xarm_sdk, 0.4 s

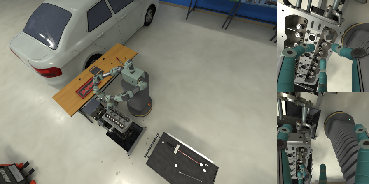R 468 -236 1026, -13 8 -99, -96 24 15, 142, tips 0 -82 147, 71 41 147, -71 41 147. L 526 -56 1002, 17 1 -98, -63 -77 -11, 44, tips 0 31 147, 26 -15 146, -25 -15 147. Base. Camera 744 726 2515, -36 -34 -87, -57 82 -9
right.set_servo_cartesian([467.8, -235.9, 1025.7, 171.6, 2.9, -104.6])
right.set_gripper_position(850)
right.move_thumb(0.0, -82.3, 146.5)
right.move_index(71.0, 40.7, 146.9)
right.move_middle(-71.3, 41.2, 146.8)
left.set_servo_cartesian([526.1, -55.7, 1001.9, -173.3, -7.5, -39.9])
left.set_gripper_position(261)
left.move_thumb(0.0, 30.5, 146.6)
left.move_index(25.6, -14.9, 146.3)
left.move_middle(-25.5, -14.7, 146.7)
base.move(0.0, 0.0, 0.0)

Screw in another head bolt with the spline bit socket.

right.set_servo_cartesian([468.6, -237.1, 1025.9, 171.7, 2.6, -104.5])
right.move_thumb(0.0, -81.7, 147.4)
right.move_index(70.5, 40.6, 146.9)
right.move_middle(-70.8, 40.9, 146.8)
left.set_servo_cartesian([527.0, -85.5, 1000.7, -173.5, -7.8, -40.0])
left.set_gripper_position(264)
left.move_thumb(0.0, 30.6, 146.6)
left.move_index(25.8, -14.3, 146.1)
left.move_middle(-25.7, -15.0, 146.8)
base.move(0.0, -0.1, 0.0)
